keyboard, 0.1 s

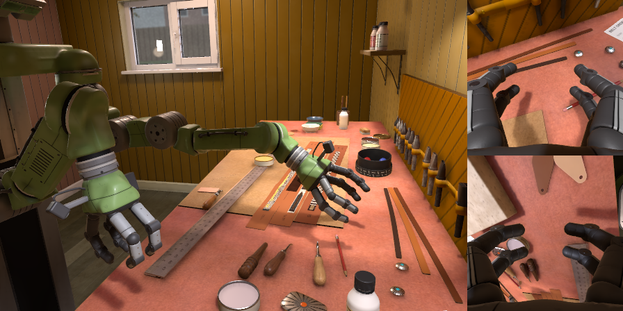R -182 320 488, 23 97 -12, -76 26 59, 49, tips 18 -33 132, 18 32 132, -18 32 132, -18 -33 132. L 266 347 731, 74 54 -40, -55 14 -82, 80, tips 19 48 147, 18 -48 147, -18 -48 147, -18 48 146. Camera 433, -1 29 96, 100 4 0

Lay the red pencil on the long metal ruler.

L> d2 f10 s1
